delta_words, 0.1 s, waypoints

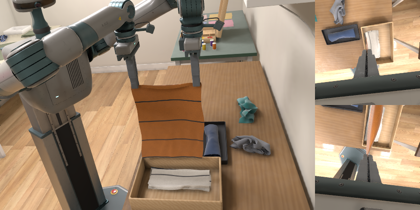R -141 457 958, 0 100 0, -17 0 -99, 3. L 76 458 920, 0 100 0, -17 0 -99, 3. Base. Camera 895, -7 50 86, 99 13 0

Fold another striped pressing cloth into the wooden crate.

R left 1 near 1 tipaway 0 close 3 L left 1 near 1 tipaway 0 open 2 B500500500
